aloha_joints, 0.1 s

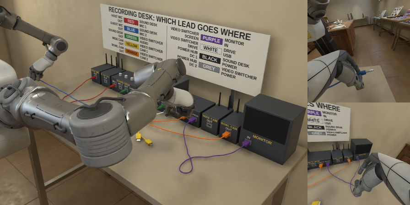R joints 124 119 -120 122 -105 55 -100, 500 -444 1092, 27 33 -91, 77 -64 0, 10, tips 17 32 122, 18 69 124, 7 47 80, -11 43 71. L joints 99 76 -126 87 -63 99 39, 446 481 968, -12 40 -91, 96 27 0, 0, tips 18 -40 122, 19 -62 123, 7 -49 68, -11 -47 60. Torso joints 700. Base. Camera -236 -1012 1609, 65 61 -45, 68 -73 0
[1.728, 1.319, -2.202, 1.523, -1.096, 1.734, 0.686, 0.00, 0.018, -0.040, 0.122, 0.019, -0.062, 0.123, 0.007, -0.049, 0.068, -0.011, -0.047, 0.060, 2.170, 2.075, -2.090, 2.131, -1.837, 0.962, -1.738, 0.10, 0.017, 0.032, 0.122, 0.018, 0.069, 0.124, 0.007, 0.047, 0.080, -0.011, 0.043, 0.071, 0.700, 0.000, 0.000, 0.000]

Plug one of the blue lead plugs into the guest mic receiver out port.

[1.716, 1.329, -2.205, 1.450, -1.147, 1.755, 0.583, 0.00, 0.019, -0.059, 0.114, 0.023, -0.043, 0.112, 0.007, -0.049, 0.067, -0.011, -0.046, 0.060, 2.170, 2.075, -2.089, 2.131, -1.837, 0.963, -1.738, 0.09, 0.017, 0.032, 0.122, 0.018, 0.069, 0.124, 0.007, 0.047, 0.080, -0.011, 0.043, 0.072, 0.700, 0.000, 0.000, 0.000]
